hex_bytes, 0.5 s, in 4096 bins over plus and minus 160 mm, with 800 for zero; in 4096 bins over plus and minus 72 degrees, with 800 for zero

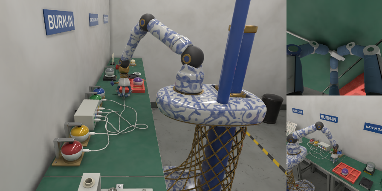R -118 535 1285, 0 100 -6, -6 6 100, 19, tips 0 -21 132, 13 8 132, -14 8 132. Base. Camera 535, 1 37 93, 100 -4 0

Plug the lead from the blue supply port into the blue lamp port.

800800800800800800FD88008487E37C87DC7CE8357E07CF800800800
